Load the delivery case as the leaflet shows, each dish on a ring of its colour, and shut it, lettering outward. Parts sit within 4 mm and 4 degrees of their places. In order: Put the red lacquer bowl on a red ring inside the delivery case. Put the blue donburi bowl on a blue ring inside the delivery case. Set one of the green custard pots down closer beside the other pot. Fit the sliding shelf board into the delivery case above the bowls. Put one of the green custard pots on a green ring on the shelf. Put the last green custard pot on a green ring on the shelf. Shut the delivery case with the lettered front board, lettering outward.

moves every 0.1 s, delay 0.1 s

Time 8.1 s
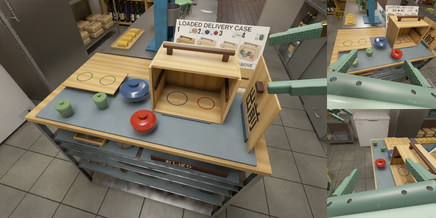C546 R549540315417540539531475592110e625573259 L416547310548542577582512443110e381590239 E503547

hold
B499501494
B498504479
B497508461
R500499499 B496510448
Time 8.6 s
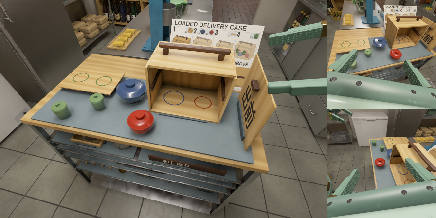C546 R549540315417540539531475592110e625573259 L416547310548542577582512443110e381590239 E503547

B496510445
B497509453
B498506469
hold
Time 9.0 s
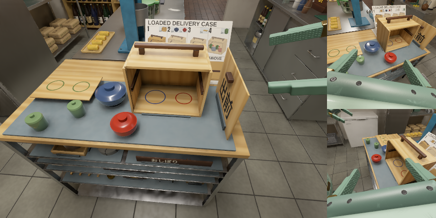C546 R549540315417540539531475592110e625573259 L416547310548542577582512443110e381590239 E503547

hold
hold
L500499499
hold
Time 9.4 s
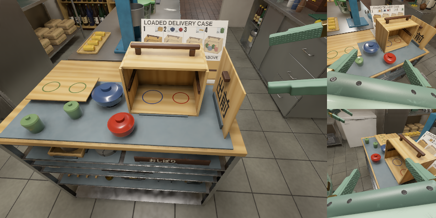C546 R549540315417540539531475592110e625573259 L416547310548542577582512443110e381590239 E503547

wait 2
E502495
E510478
E520456
E525444
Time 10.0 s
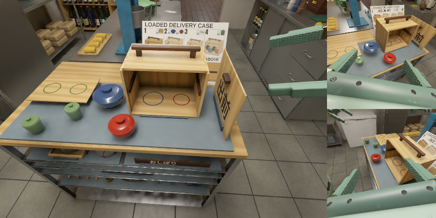C543 R551540314418540540533475591110e626574256 L417548311549542576580512442110e381591241 E504544

E521452
hold
hold
hold
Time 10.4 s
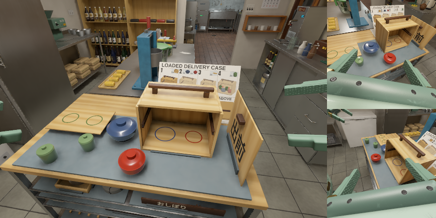C533 R557544308421540547540475588110e628578245 L424551316555542572576512435110e383594249 E508534

hold
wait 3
L501500500
L504500501501502501500
L510499502503506501500e500500500
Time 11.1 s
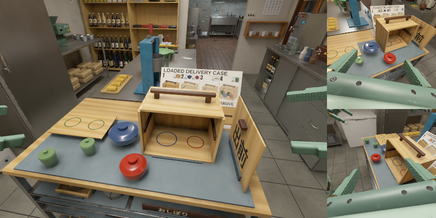C532 R558544308421540547540475588110e628578244 L425552316556542572575512435110e383595249 E509533

L516499503506510502500e500500500
L523499503508513502500e500500500
L529498503510515501500e500500500
L535496502511518499500e499501500
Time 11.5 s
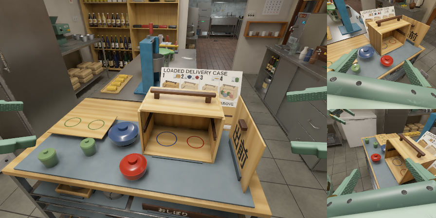C532 R558545308421540547540475588110e628578244 L434551318566537565562522425110e383594250 E509533

L539495500513520496500e500500500
L542494499514521493500e500501500
L543492498515519490500e501501499
L542490496514517486500e501501499
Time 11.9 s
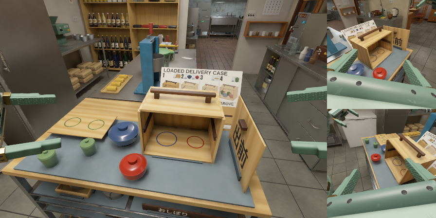C532 R558544308421540547540475588110e628578244 L451549318585520549541533415110e382594250 E509533

L540489496513515482500e501501499
L535489499511511479500e501502499
L528490504508506477500e501501499
L522495510504500477500e501501498
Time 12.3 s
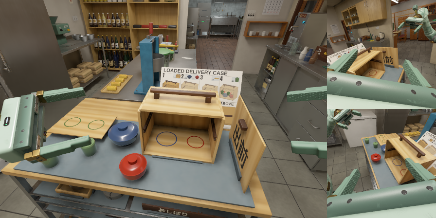C532 R558544308421540547540475588110e628578244 L466545318593488535537536414110e382594250 E509533

L515502516499495478500e501501497
L509512522494490480500e501502497
L505524527490485484500e500502496
L502536529487482490500e500501496
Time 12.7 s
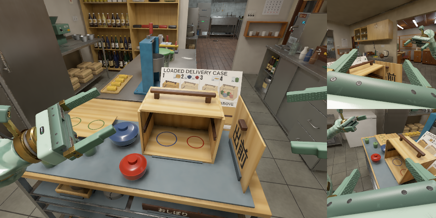C532 R558544308421540547540475588110e628578244 L471552328579467551558515420110e382595249 E509533

L499547528484481495500e499500496
L497556523483482499500e499499496
L497565518481482504500e498499497
L496565510481484507500e498498497
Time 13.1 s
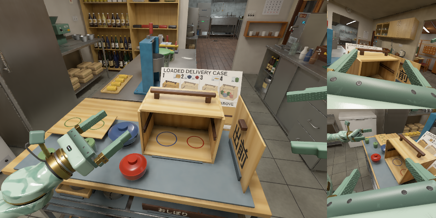C532 R558544308421540547540475588110e628578244 L470576337562482576577498437110e383595247 E509533

L495564504482487510500e497497498
L495558498484489512500e498497498
L495552495485491511500e498498499
L496543493487494510500e498498500
